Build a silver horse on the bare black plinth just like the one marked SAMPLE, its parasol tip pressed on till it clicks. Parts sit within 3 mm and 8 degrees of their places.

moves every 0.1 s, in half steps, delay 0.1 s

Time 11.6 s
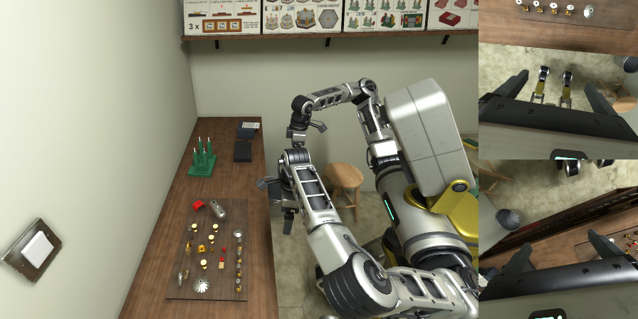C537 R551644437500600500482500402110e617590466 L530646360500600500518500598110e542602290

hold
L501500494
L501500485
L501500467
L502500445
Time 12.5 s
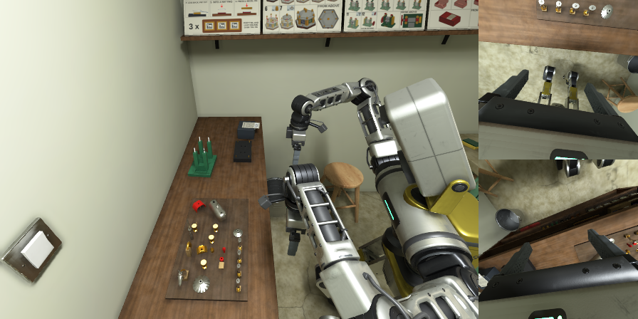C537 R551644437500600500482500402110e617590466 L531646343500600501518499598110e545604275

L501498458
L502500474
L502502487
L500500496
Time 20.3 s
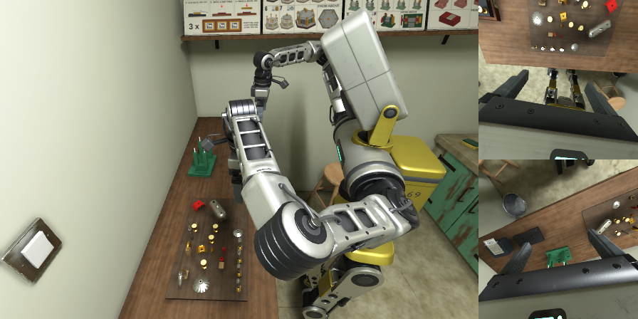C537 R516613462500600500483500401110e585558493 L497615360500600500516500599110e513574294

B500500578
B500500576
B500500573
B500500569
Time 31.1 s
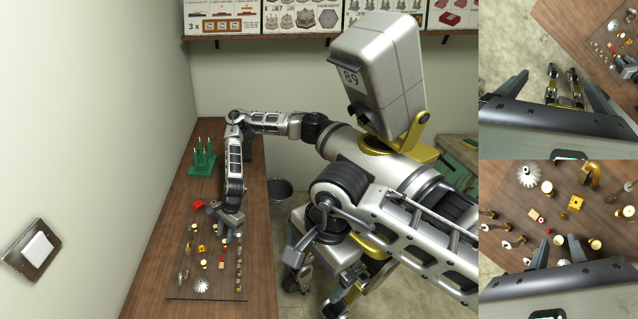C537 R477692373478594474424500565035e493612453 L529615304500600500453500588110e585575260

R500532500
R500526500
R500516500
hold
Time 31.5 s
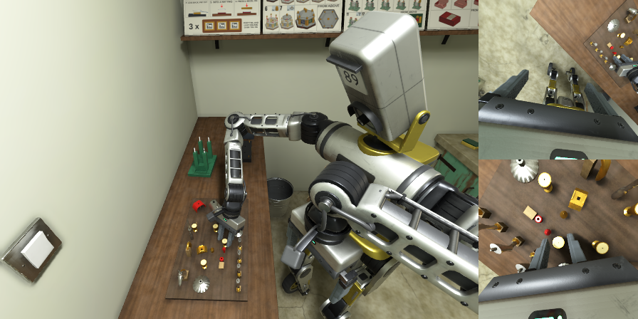C537 R477698372478594474424500565035e492615451 L529615304500600500453500588110e585575260

R500502500
R501500498499500502494
hold
R500500500500500500494
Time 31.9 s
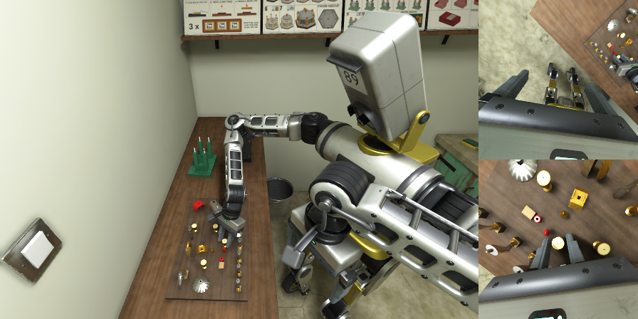C537 R477699372478594474424500565029e492616451 L529615304500600500453500588110e585575260

hold
R500500500500500500494
hold
R500500500500500500494
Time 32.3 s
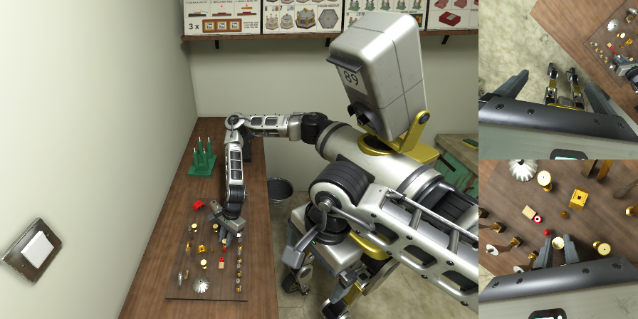C537 R477699372478594474424500565021e492616451 L529615304500600500453500588110e585575260

hold
R500500500500500500494
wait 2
R500494500498500499500
R500488500
R499478502
R500470504
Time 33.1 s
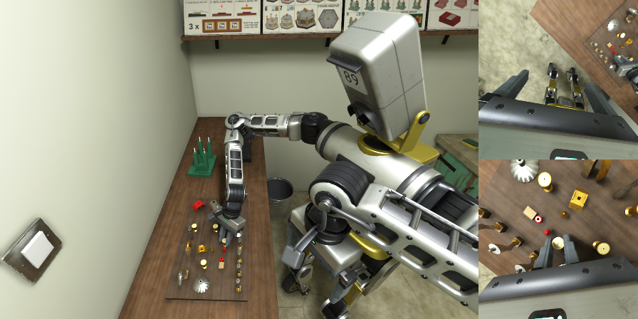C537 R477698372478594473424500565020e493615452 L529615304500600500453500588110e585575260

R501458521
R502450541e519468543
R503454566
R504464587
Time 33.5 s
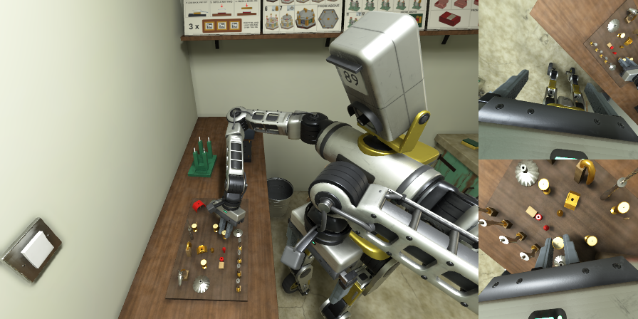C537 R478689377478594473424500565020e495610458 L529615304500600500453500588110e585575260

R505474598
R506482601
R506488601
R504490600
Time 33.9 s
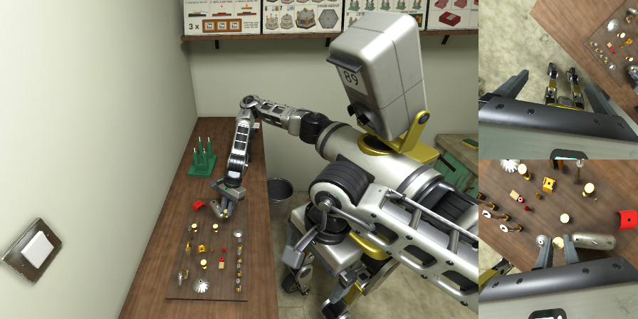C537 R479683398478594473424500565020e510607478 L529615304500600500453500588110e585575260

R504492600
R505496603
R505498603e597498539
R505500603
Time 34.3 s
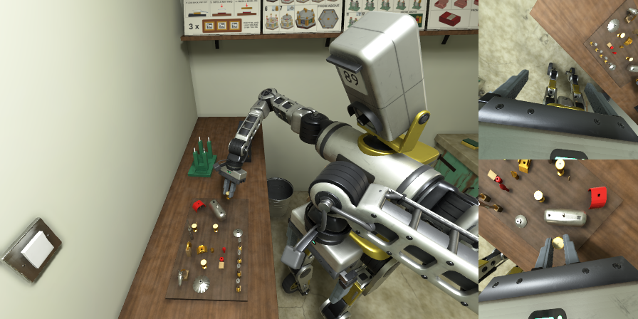C537 R480681421478594473424501565020e532605491 L529615304500600500453500588110e585575260

R505502603
R505502603
R505502603e564496509
R505504603e560504505
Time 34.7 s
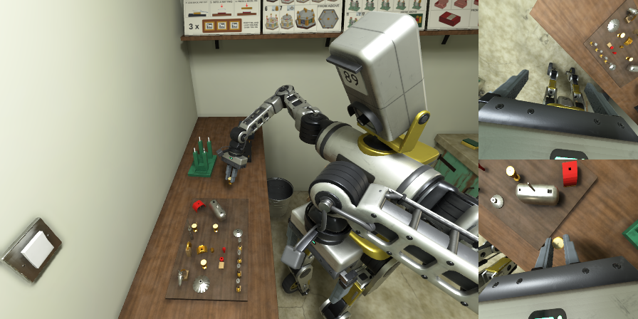C537 R482681444478594473424501565020e550604496 L529615304500600500453500588110e585575260

R505506603e546504502
R505508603e538504501
R505508603e531508500
R505508603e521512499
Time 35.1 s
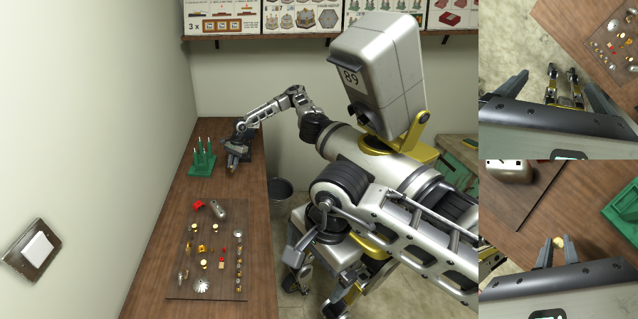C537 R484682467478594473424501565020e561605497 L529615304500600500453500588110e585575260

R505510603
R504514602
R504516600
R504516596e492520498
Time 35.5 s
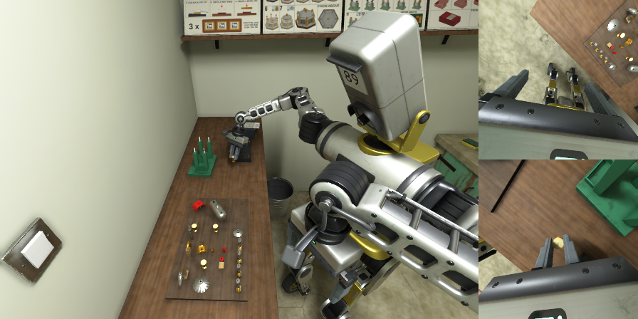C537 R485684490478594473424501565020e564607496 L529615304500600500453500588110e585575260

R503516584
R502516568
R503516544
R502514523502500501500
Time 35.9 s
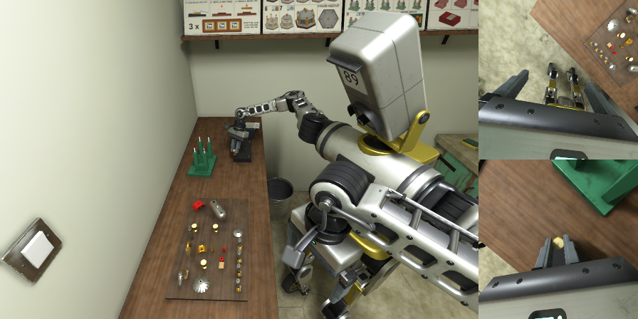C537 R486688508478594473424501565020e560611496 L529615304500600500453500588110e585575260

R500508509
hold
R500500500
hold
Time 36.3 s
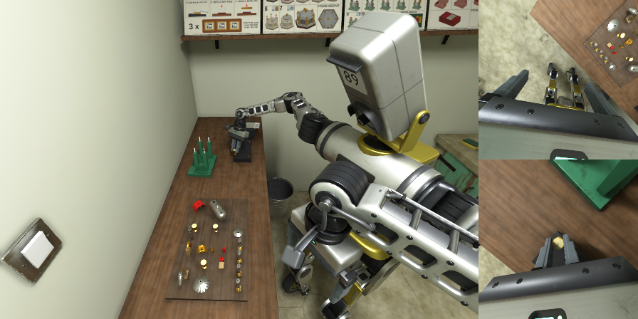C537 R486690511478594473424500565020e559612496 L529615304500600500453500588110e585575260

hold
R504504500
R509512500
R506516501502500501500
R502518501
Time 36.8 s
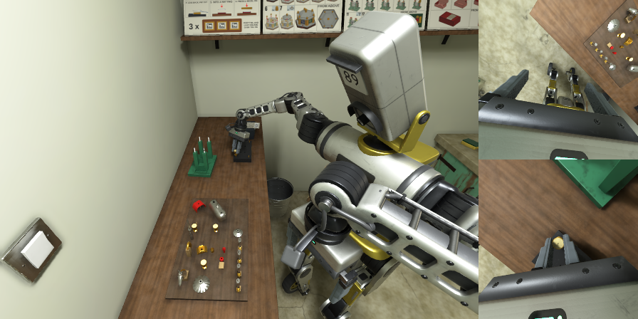C537 R487692511478594474424500565020e559613496 L529615304500600500453500588110e585575260

R500518500
R500516500
hold
R500502500
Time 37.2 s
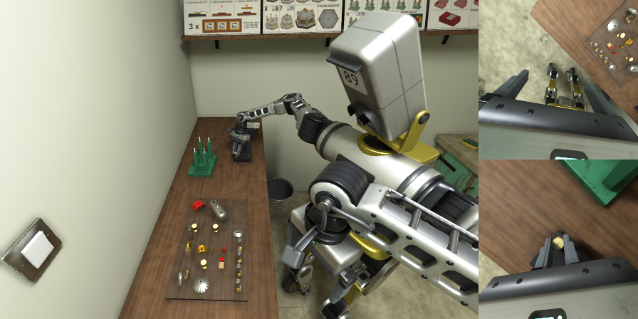C537 R488695511478594474424500565020e559614496 L529615304500600500453500588110e585575260

hold
hold
R500502500500500500510
hold
hold
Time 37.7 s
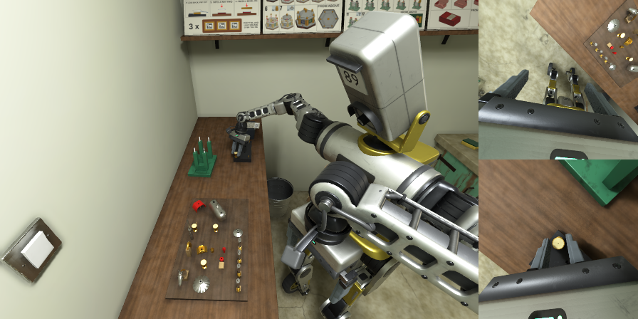C537 R488695511478594474424500565030e559614496 L529615304500600500453500588110e585575260

hold
R500494500
R500484500
R500474500
R500466500
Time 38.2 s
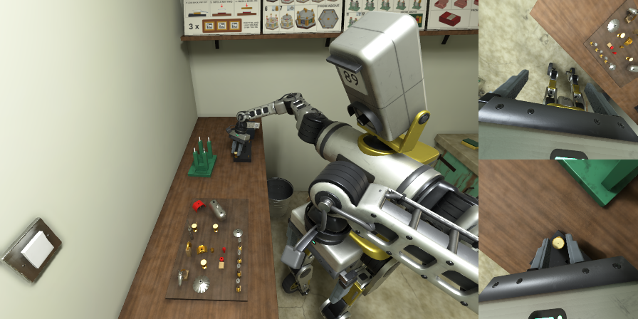C537 R487694511477594474424499565030e559613496 L529615304500600500453500588110e585575260

R488466497500500500508
R466472492
R447476472e467498499
R436478444e461496499
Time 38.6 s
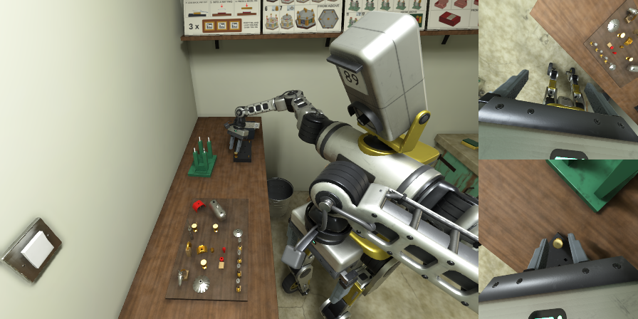C537 R484687510478594474424499565038e558610496 L529615304500600500453500588110e585575260

R437480420e463492498
R446486409e468490498
R456492403e468492498
R463494399e469492496
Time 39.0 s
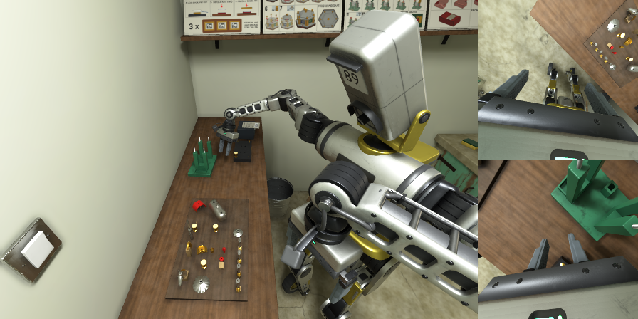C537 R471683495478594474424500565038e550609496 L529615304500600500453500588110e585575260

R468496397498500499500e465492494
R471498396e460494491
R476502395e462498490
R479502394
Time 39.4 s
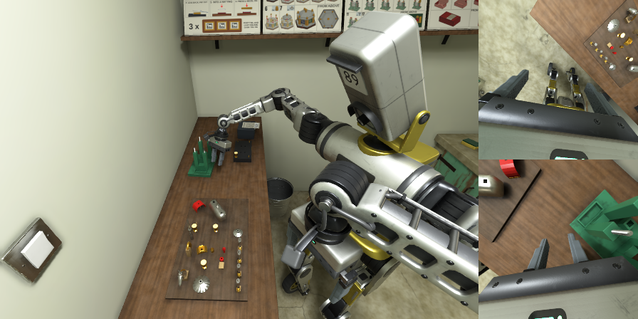C537 R463682472478594474424500565038e543607495 L529615304500600500453500588110e585575260

R480504395
R483504394
R486506393
R490508393
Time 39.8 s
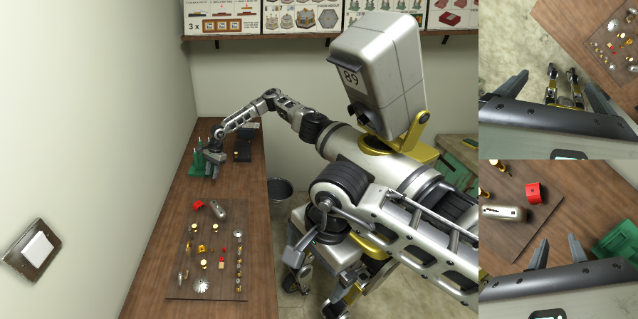C537 R458683448478594474424500565038e532606491 L529615304500600500453500588110e585575260

R495508393
R496508394
R501510394
R505512394
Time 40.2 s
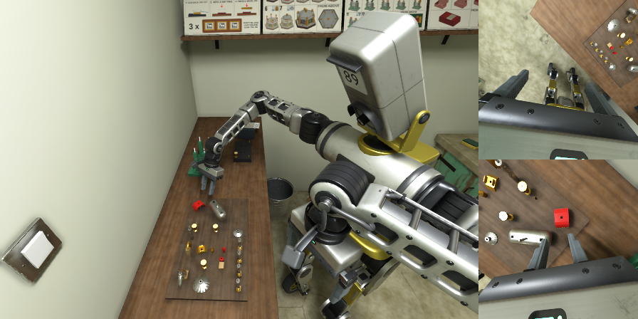C537 R456685424478594474424500565038e518606484 L529615304500600500453500588110e585575260

R513514395e438500445
R522516397
R531516410
R540518433
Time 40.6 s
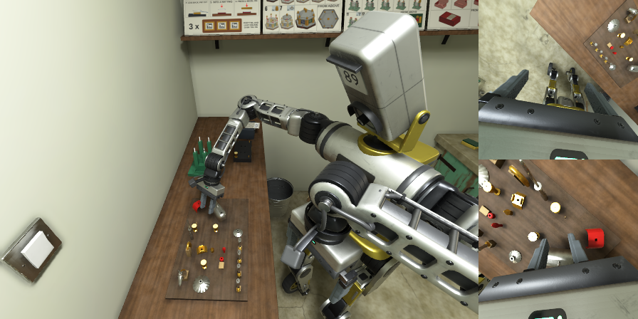C537 R459688401478594474424500565038e504606472 L529615304500600500453500588110e585575260

R537516456
R529510477
R520506492
hold
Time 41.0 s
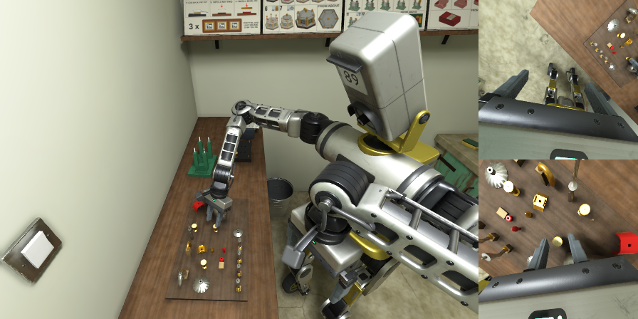C537 R467691390478594474424500565038e500608466 L529615304500600500453500588110e585575260

hold
R500500500
hold
R500504500500500500497
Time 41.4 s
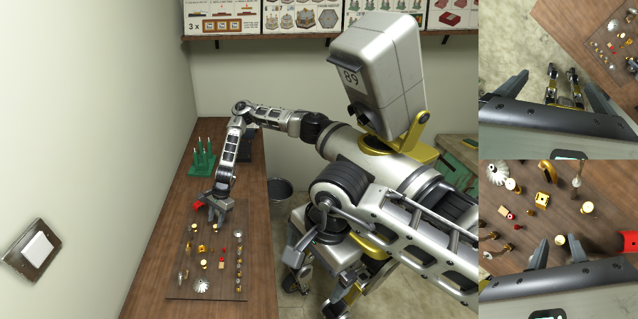C537 R468692389478594474424500565038e500609466 L529615304500600500453500588110e585575260

R499514502
R499524502
R499530502
R498528499
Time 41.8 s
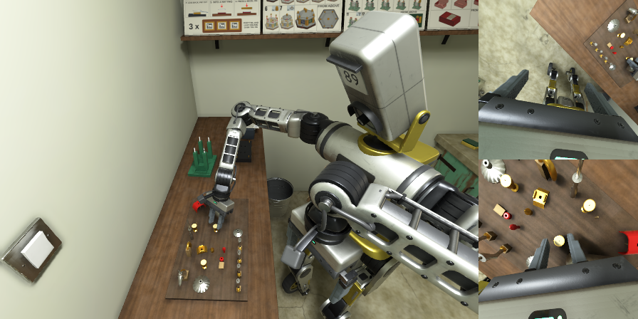C537 R467695390478594474424500565035e499610465 L529615304500600500453500588110e585575260

R500522500e494502490
R500512500
hold
hold
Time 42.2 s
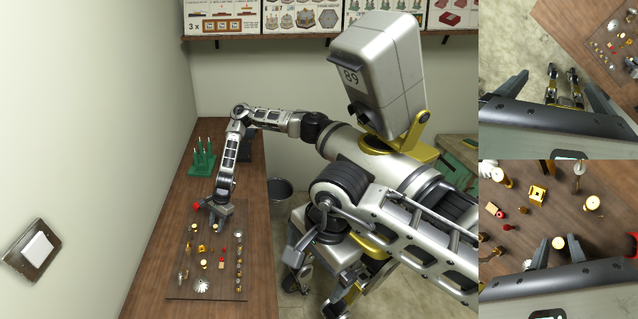C537 R467699390478594474424500565035e498611463 L529615304500600500453500588110e585574260

R500500500500502500494
hold
R500500500500500500494
hold
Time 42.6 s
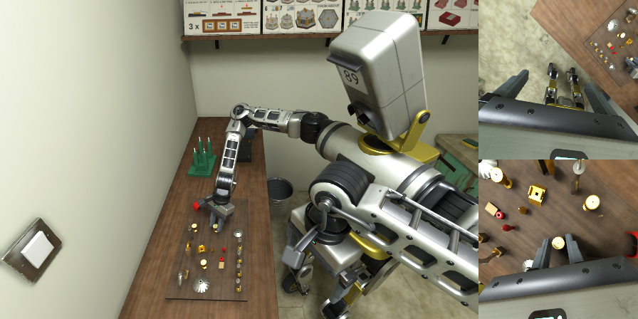C537 R467700390478594474424500565024e498611463 L529615304500600500453500588110e585574260

R499500502500500500494
hold
R500500500500500500494
hold
R500500500500500500494
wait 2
R500494500
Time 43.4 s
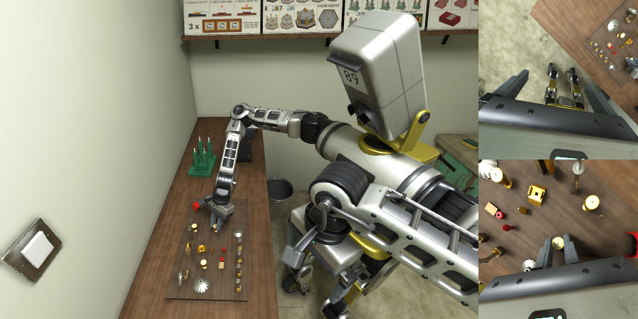C537 R467699390478594474424500565020e498611463 L529615304500600500453500588110e585574260

R500486500500498500500
R500478500
R497472501
R481466511501502498500
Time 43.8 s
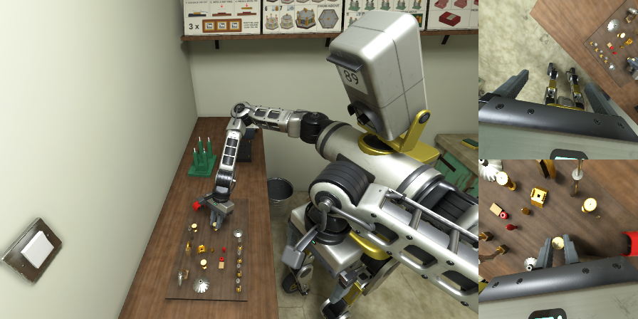C537 R467696390478594474424500565020e499610464 L529615304500600500453500588110e585574260

R464462527501506498500
R459462556500512500500
R462464582500518500500
R472470598500522500500
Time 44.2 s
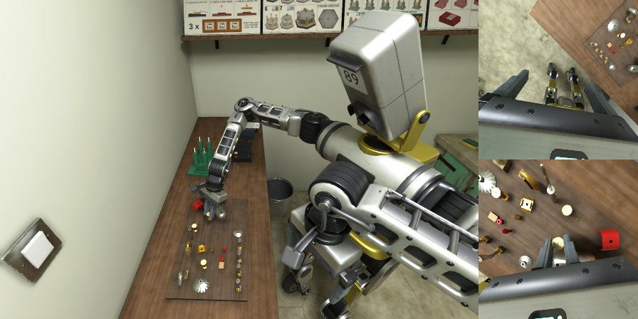C537 R460688399477594476428500570020e502607469 L529615303500600500453500588110e585574260

R479476606500524500500
R487482607500524500500
R492486607502524501500
R496490609502524501500
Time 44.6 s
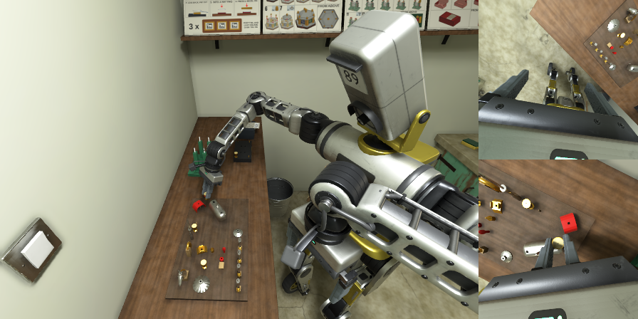C537 R456682422473594480442501581020e515606482 L529615304500600500453500588110e585574260

R500494609500526500500e566502537
R503496608500526500500e565506532
R504496609500526500500e563508526
R506496610500526500500
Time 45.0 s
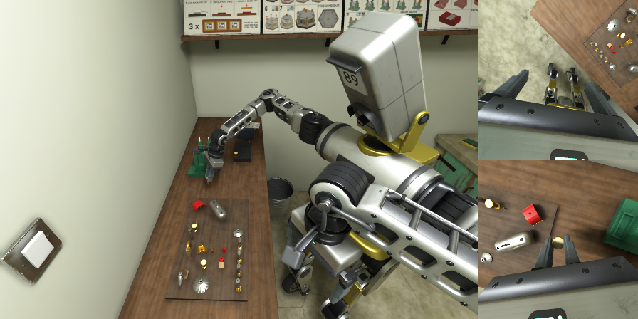C537 R457681447469594486459500591020e530606490 L529615304500600500453500588110e585575260

R509498609500524500500
R511500610503524499500
R511500610502526501500e544506510
R513502609500526500500e540508509
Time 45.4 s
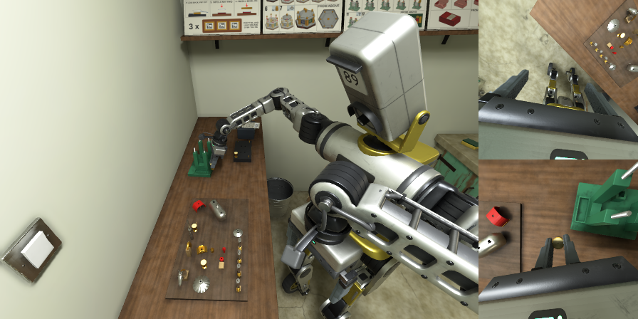C537 R459681471467594492477500597020e542606494 L529615304500600500453500588110e585575260

R516504608500526500500e537502507
R518504609502526501500e527504504
R520504610502526501500e525506503
R523506607500526500500e519502503
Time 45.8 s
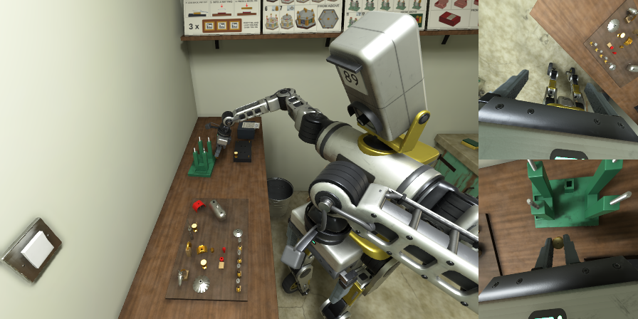C537 R463681496466594499497500600020e550608496 L529615304500600500453500588110e585575260

R525508608501524498500e511506501
R526506606503524499500e506510501
R529508605502526501500
R533510605500526500500
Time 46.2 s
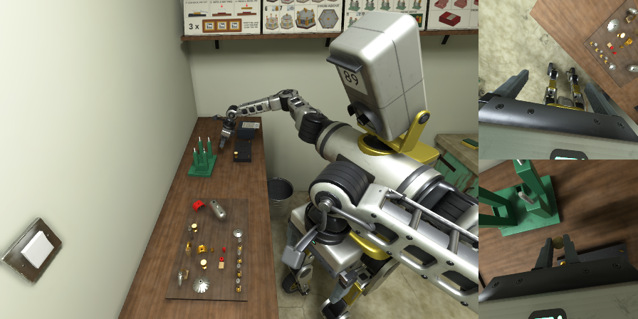C537 R469683519467594506516500599020e553609496 L529615304500600500453500588110e585575260

R537512603500524500500
R543514599502524501500
R549514591502522501500
R553516573501518498500e504520495
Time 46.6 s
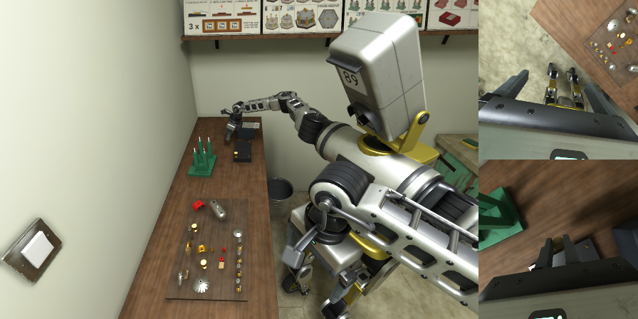C537 R478686542468594512535500594020e552611496 L529615304500600500453500588110e585575260

R552516552501514498500
R540514527502508501500
R527508509
R513502502500502500500
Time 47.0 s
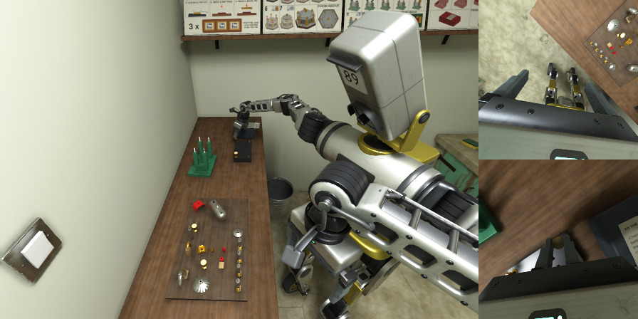C537 R488689551469594515542500591020e554615496 L529615304500600500453500588110e585574260

hold
R500500500
hold
R501502498
R501508498
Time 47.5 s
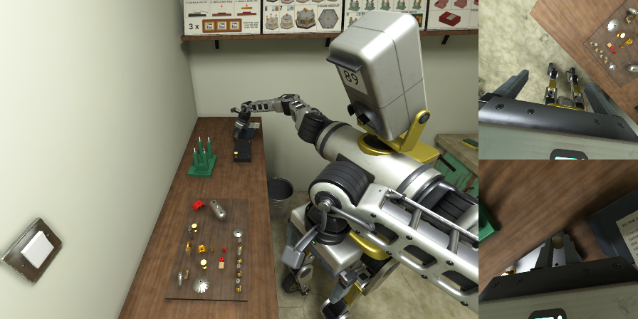C537 R489689551469594515543500590020e556615496 L529615304500600500453500588110e585574260

R503516499
R503520499503500499500
R500520500
R500518500
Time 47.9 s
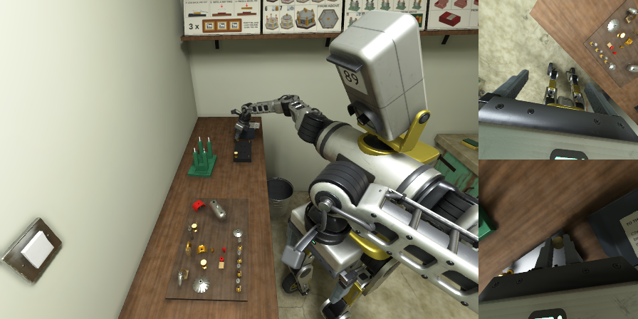C537 R490692551470594516543499590020e556616495 L529615304500600500453500588110e585574260

R500516500
hold
hold
hold
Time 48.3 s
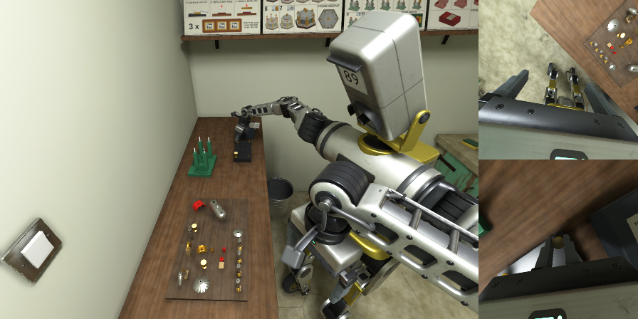C537 R490695551470594516543499590020e554617495 L529615304500600500453500588110e585574260

R500502500500498500510
hold
hold
hold
R500494500
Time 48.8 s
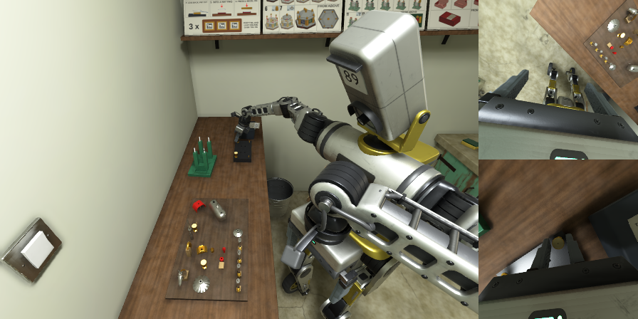C537 R490696551470594516542499591030e554618495 L529615304500600500453500588110e585574260

R500486500
R501476498
R500466500
R497462488500498500507
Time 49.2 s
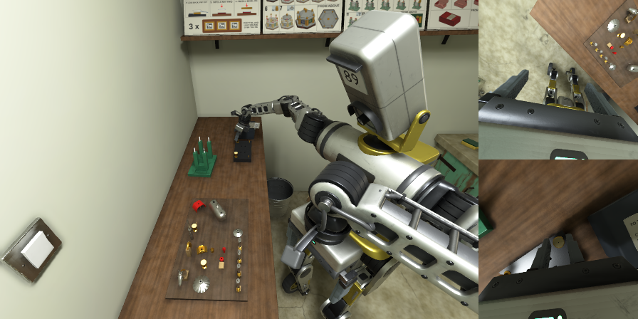C537 R490693551470594516542499591030e556616496 L529615304500600500453500588110e585574260

R491464464497492501500
R483470438497482501500e532480502
R477478415500476500500e533480501
R474486403500474500500e524480501
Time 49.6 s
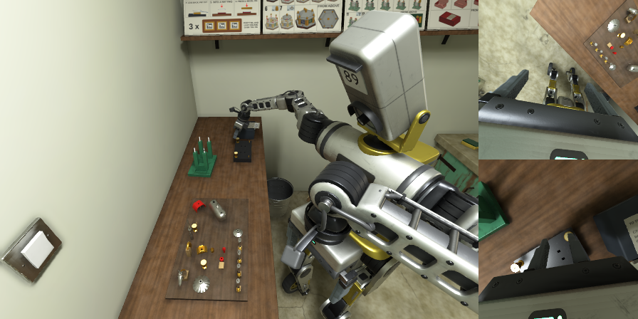C537 R488685543468594513536500593037e561610496 L529615304500600500453500588110e585575260

R471492399500472500500e518486500
R471494399500470500500
R472496397498470499500
R474498398497472501500
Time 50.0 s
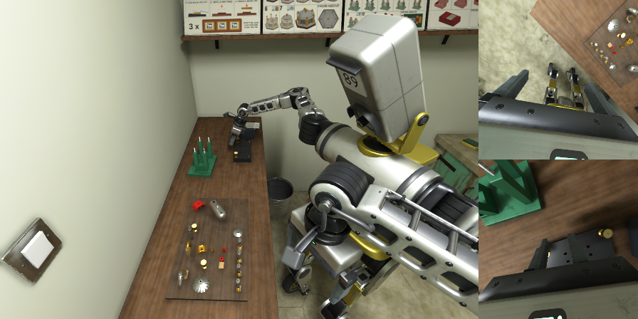C537 R481682521466594507515498599037e565607496 L529615304500600500453500588110e585575261

R472498397497472501500
R472498397498472499500e479500501 Le498500499
R472500397500470500500e471506499
R474502398500472500500e467502499
